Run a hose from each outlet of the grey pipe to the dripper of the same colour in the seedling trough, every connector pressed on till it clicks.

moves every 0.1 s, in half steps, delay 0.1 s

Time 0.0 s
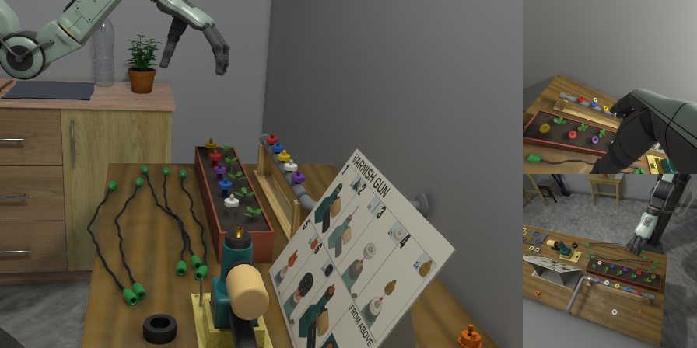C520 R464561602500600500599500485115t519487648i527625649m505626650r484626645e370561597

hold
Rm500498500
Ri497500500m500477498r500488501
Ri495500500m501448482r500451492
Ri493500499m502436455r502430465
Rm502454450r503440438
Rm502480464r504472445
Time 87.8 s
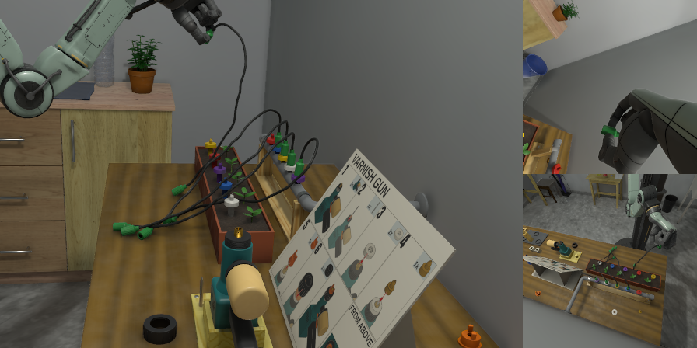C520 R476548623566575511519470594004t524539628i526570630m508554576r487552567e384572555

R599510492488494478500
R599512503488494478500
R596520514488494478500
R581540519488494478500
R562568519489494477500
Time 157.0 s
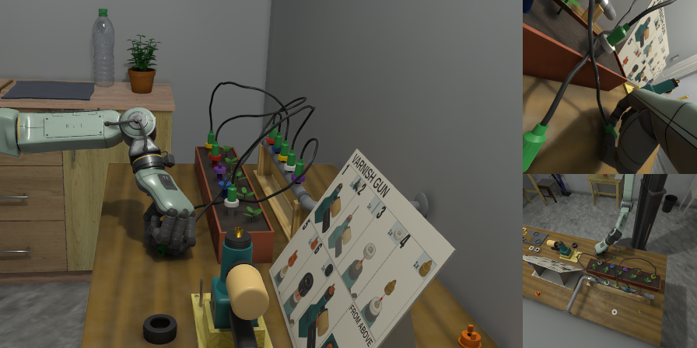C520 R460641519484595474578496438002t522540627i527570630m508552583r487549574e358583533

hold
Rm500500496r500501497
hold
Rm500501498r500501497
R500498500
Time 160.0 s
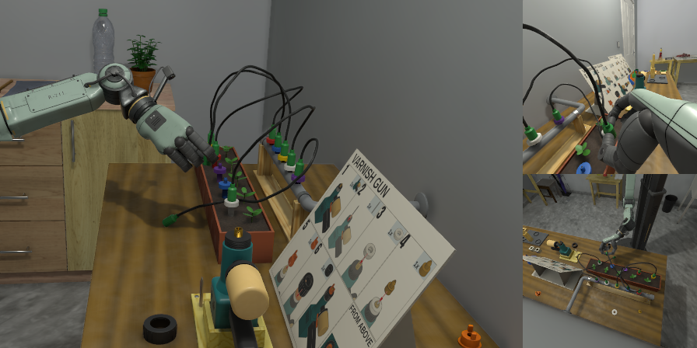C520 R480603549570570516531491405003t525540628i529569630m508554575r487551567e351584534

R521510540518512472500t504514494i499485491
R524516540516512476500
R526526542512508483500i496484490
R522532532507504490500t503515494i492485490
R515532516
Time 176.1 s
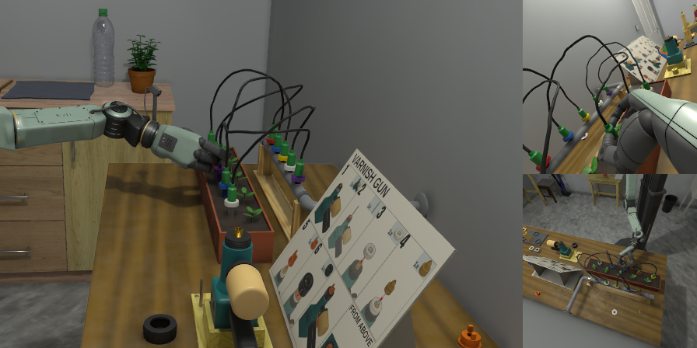C520 R485611588579540546551498414003t524540628i526570630m508554576r487552567e353583538

R500508500493500510500
R500510500496500504500
R500512500
R500510500
R500510500
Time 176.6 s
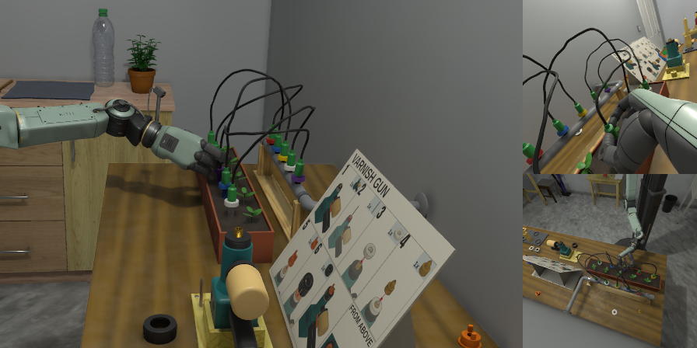C520 R485614588577547544551497414003t524540628i526570630m508554576r487552567e354583539

R500510500
R499512499
R499516499
R499518499
R500520500
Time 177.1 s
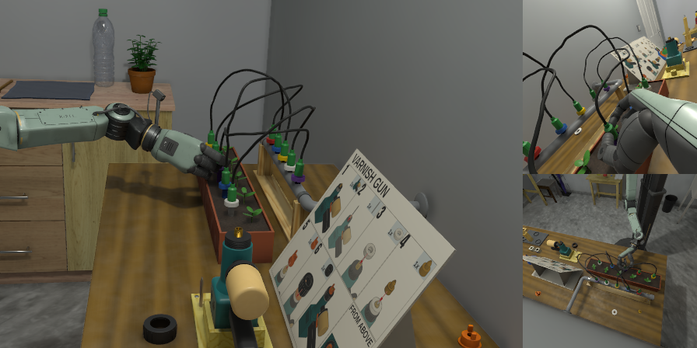C520 R485616588577546544551497414003t525540628i526570630m508554576r487552567e355583539

R500522500
R499526499
R499528499
R499532499t498514494
R500530500
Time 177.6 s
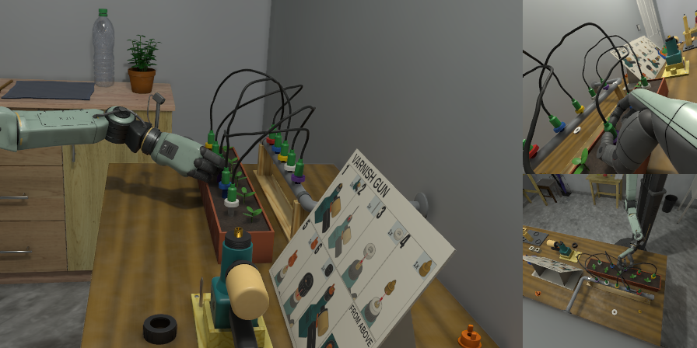C520 R485618588577546544551497414003t527540627i527570629m508554576r487552567e355583539

R499532499
R503502500500500500500
R500502500500500503500
R501506501
hold
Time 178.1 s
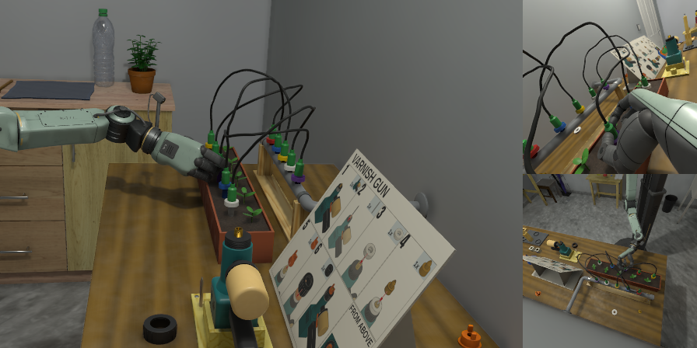C520 R485617588577546544551497414003t525540627i526570629m508554576r487552567e355583539

hold
hold
R500504500
hold
R500502500
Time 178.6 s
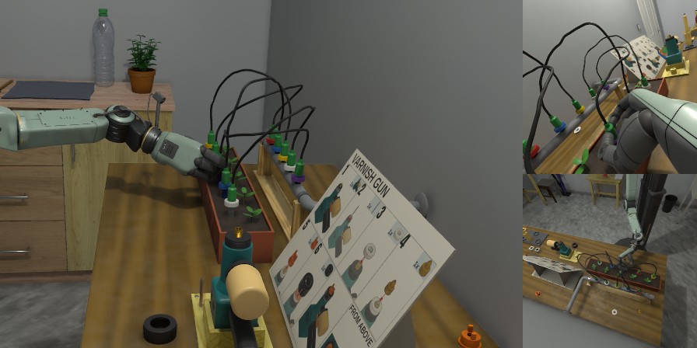C520 R485617588577546544551497414003t525540628i526570629m508554576r487552567e355583539

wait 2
Rt500507497i500493497
Rt501500500i500499500
Rt500499500i500501500
hold
Rt499500500
R500502500t499499500i500501500
Rt500495500i500505500m500500501r500500501
Rt498492500i498509500m500499506r500498505
Rt498494501m500499507r500497508
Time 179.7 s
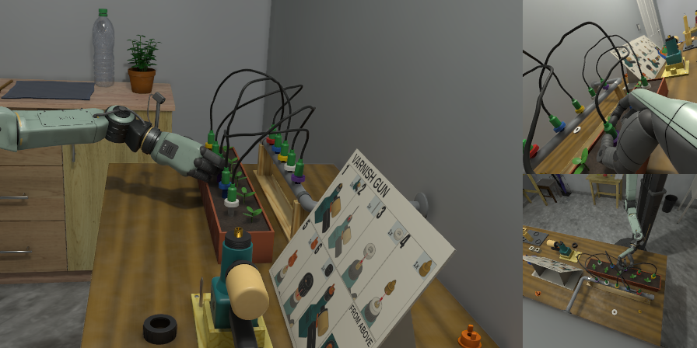C520 R485617588577547544551497414010t525535628i526575630m508554576r487552568e354583539

Rt498498501i498504501m500500507r500497508
Ri499500501m500500507r500499506
Rt499501500m500500506r500500504
R493496496i499499500r500500503
R481492488m499500502
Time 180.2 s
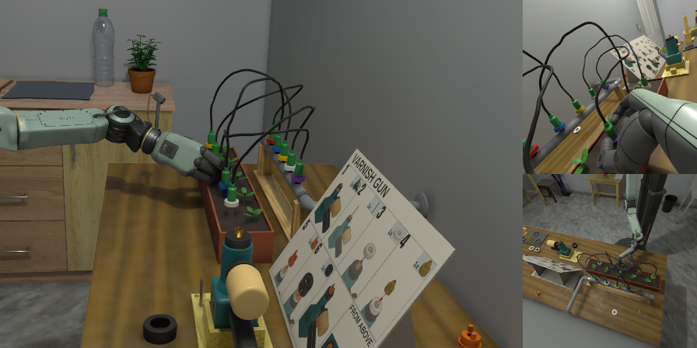C520 R485617588577546544551497414016t523532629i524580631m508552588r487549578e354583539

R465484481
R453474473m500500501
R447460470
R447444470
R450448470t500496500i500504500
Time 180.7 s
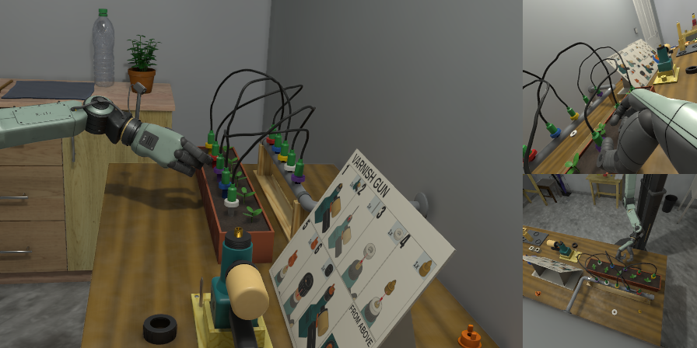C520 R473610582577547544551497414015t523532629i523580630m508552589r487548579e344584532

R450470470t499493500i499507500
R456490473t499491502i499510501
R468498481t498491505i498509505
R482500490
R493500496
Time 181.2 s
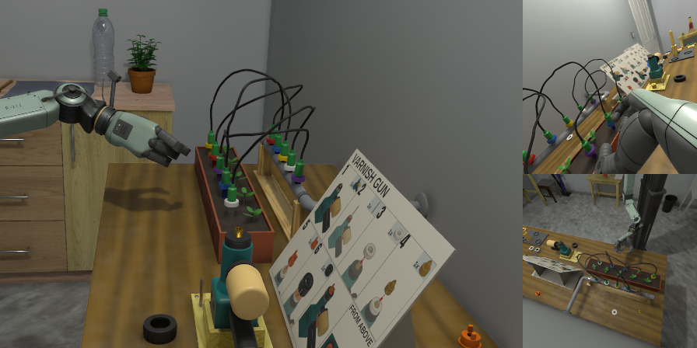C520 R462604575577547544551497414031t521522632i521592634m508553589r487548579e333583523

Rt499499501
Rt500499500
hold
hold
hold
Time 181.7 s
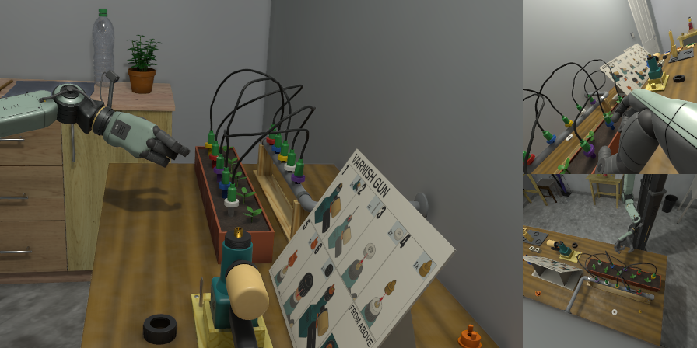C520 R461604575577546544551497414034t521519634i521593635m508553589r487548579e332583522

hold
hold
hold
hold
hold
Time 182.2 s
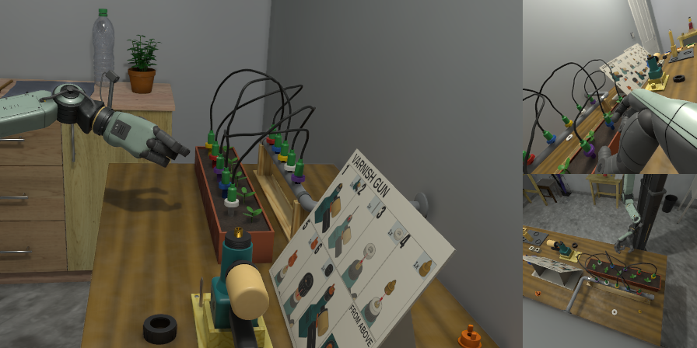C520 R461604575577546544551497414034t521519634i521593635m508553589r487548579e332583523

done
